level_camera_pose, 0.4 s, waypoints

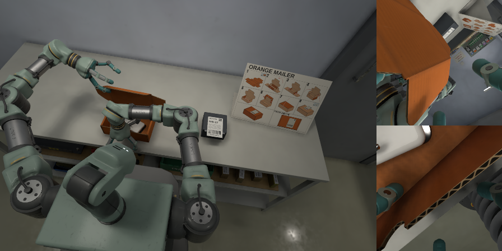R -225 934 488, 0 100 -6, 14 -6 -99, 98, tips 0 -56 147, 50 29 147, -50 29 147. L -270 710 677, 89 40 -22, 32 -20 93, 92, tips 0 52 146, 49 -29 146, -45 -26 146. Base. Camera 1754, 8 84 54, 100 -9 0
R444733372500600494514494401098t500500500i500500500m500500500 L433678419589540478532480593092t500500500i500500500m500500500 B500500500

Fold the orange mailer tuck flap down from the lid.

R444735371501600491514491401096t500504501m499500500 L432679420588544480529485594078t500493500i493505500m506503500
